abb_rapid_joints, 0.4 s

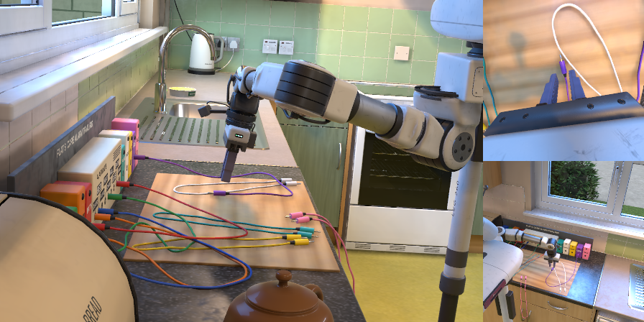R joints -32 107 89 116 84 82 -87, 669 -196 57, 18 1 -98, 5 -100 0, 22. Torso joints 630. Base. Camera 705 1407 456, -4 -97 -22, -100 3 7
MoveAbsJ [-32.3,107.5,89.2,115.8,84.4,82.4,-86.9], vmax, fine, tool0;
g_MoveTo 22.1;
Set_torso [630.3];
Set_base [0.0,0.0,0.0];

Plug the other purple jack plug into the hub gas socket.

MoveAbsJ [-32.1,105.6,92.5,115.9,87.6,80.4,-87.6], vmax, fine, tool0;
Set_base [0.1,0.0,0.0];
